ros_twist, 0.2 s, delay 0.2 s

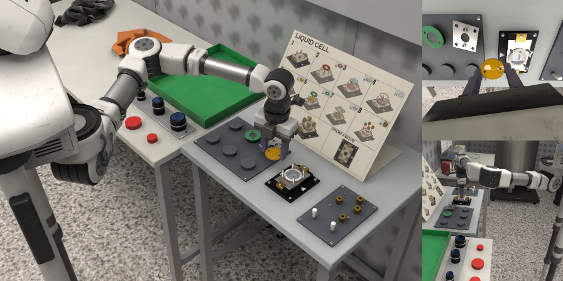R 750 2 86, -1 1 -100, 47 -88 -1, 49. Base. Camera 188 -878 1006, 30 70 -64, 91 -42 -4

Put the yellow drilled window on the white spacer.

twist: {linear: {x: 0.038, y: -0.081, z: -0.024}, angular: {x: 0.00, y: 0.00, z: -0.32}}
gripper: {position: 0.047}
cmd_vel: {linear: {x: 0.000, y: 0.000}, angular: {z: 0.00}}
